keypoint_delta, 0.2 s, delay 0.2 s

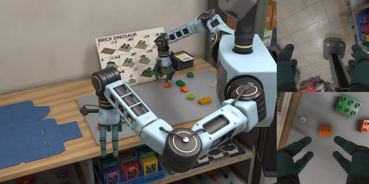R 103 940 1815, 0 100 -1, 76 -1 -65, 44, tips 18 -30 131, 19 30 131, -19 30 131, -19 -29 131. L -113 715 955, 0 100 0, 6 0 100, 112, tips 19 66 131, 19 -66 131, -19 -66 131, -19 66 131. Base. Camera 1012, -2 49 87, 100 4 0

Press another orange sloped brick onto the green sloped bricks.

R506511504497500507503501499t500500500i500500500m500501500r500499500 L500500499 B500500500
